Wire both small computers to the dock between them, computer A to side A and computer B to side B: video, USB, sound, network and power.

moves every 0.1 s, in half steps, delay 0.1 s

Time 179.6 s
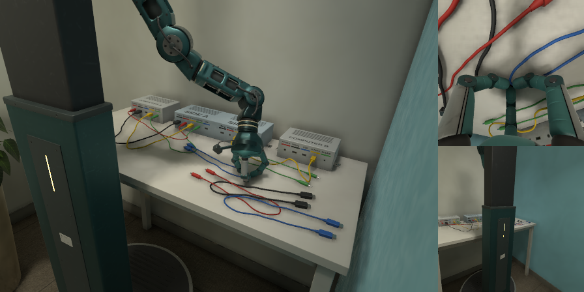C526 R532615433514599504528493596011t500486636i512507636m488507636e474520450

R496446501i503502500
R496456503i501500500
R498482500
hold
hold
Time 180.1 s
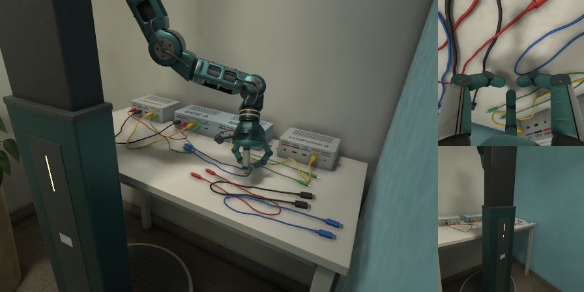C526 R532606433514599503528493596022t500481636i517510636m484509637e468523450

hold
hold
R496498503
hold
hold
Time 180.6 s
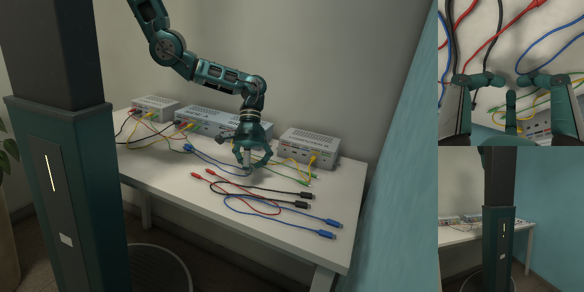C526 R532606433514599503528493596022t500481636i517510636m484509637e468523450

hold
R493482505500498500500
R482464514500494502500
R467454529497474505500
R455454541491450506500
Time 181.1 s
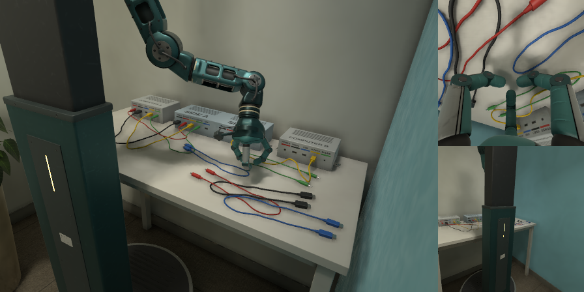C526 R531603434513599503527493596022t500481636i517510636m484509637e465525450

R446468547489436506500
R446482549487432507500
R448496548487430507500
R450504546487430505500
R447514545486430503500
